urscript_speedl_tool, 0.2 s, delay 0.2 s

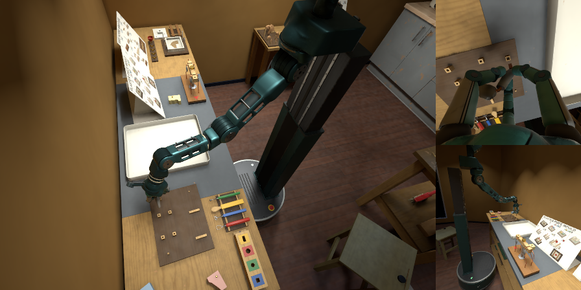R -214 930 387, -13 98 12, 42 -6 90, 14, tips 0 -14 152, 14 8 152, -14 8 152. Base. Camera 1863, 5 82 57, 100 -6 0

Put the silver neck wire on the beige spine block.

speedl(in_tool([0.011, 0.003, -0.062, 0.00, 0.00, 0.00]), a=5)
rq_move(255)
set_thumb([0.000, 0.000, 0.000])
set_index([0.000, 0.000, 0.000])
set_middle([0.000, 0.000, 0.000])
set_base([0.000, 0.000, 0.00])
